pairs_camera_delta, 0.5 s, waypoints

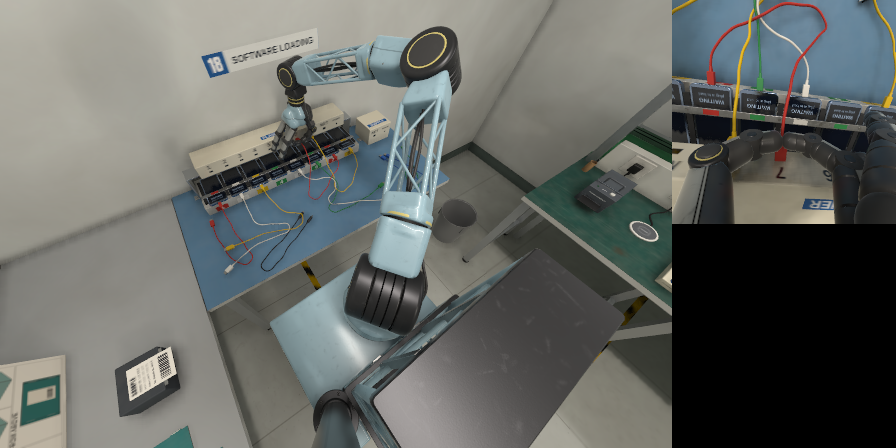R -151 -344 1024, -4 56 83, -80 48 -36, 0, tips 0 -14 158, 30 109 169, 0 7 160, -30 110 168. Base. Camera 1631, 0 -53 -85

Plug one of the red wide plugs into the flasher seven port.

position x=+0 y=+3 z=-3 rotation rx=+0.0 ry=-0.3 rz=-0.3 grip=+1 thumb thumb_x=+0 thumb_y=+11 thumb_z=-7 index index_x=+0 index_y=-5 index_z=+2 middle middle_x=+0 middle_y=-17 middle_z=-11 ring ring_x=+0 ring_y=-8 ring_z=+4 | base forward=+0 left=+0 turn_left=+0.0
